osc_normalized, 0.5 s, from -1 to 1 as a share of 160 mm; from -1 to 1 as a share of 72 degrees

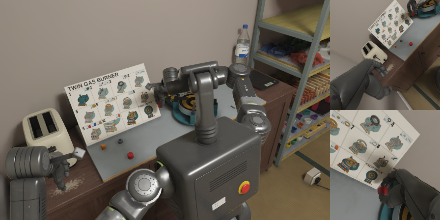R 565 -131 127, 0 0 -100, 99 -11 0, 20, tips 15 30 124, 24 65 125, 6 65 125, -10 43 56, -22 41 51. L 216 408 258, 0 0 -100, -97 26 0, 34, tips 15 -23 124, 23 -71 126, 6 -71 126, -10 -40 66, -22 -39 60. Base. Camera -366 374 847, 71 -40 -59, -53 -85 -5

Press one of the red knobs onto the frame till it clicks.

[0.529, -0.516, 0.052, -0.001, -0.001, 0.061, 0.88, 0.000, 0.000, 0.000, 0.000, 0.000, 0.000, 0.000, 0.000, 0.000, 0.000, 0.000, 0.000, 0.000, 0.000, 0.000, -0.001, -0.001, 0.001, 0.000, 0.000, 0.000, 0.30, 0.000, 0.000, 0.000, 0.000, 0.000, 0.000, 0.000, 0.000, 0.000, 0.000, 0.000, 0.000, 0.000, 0.000, 0.000, 0.000, 0.000, 0.000]
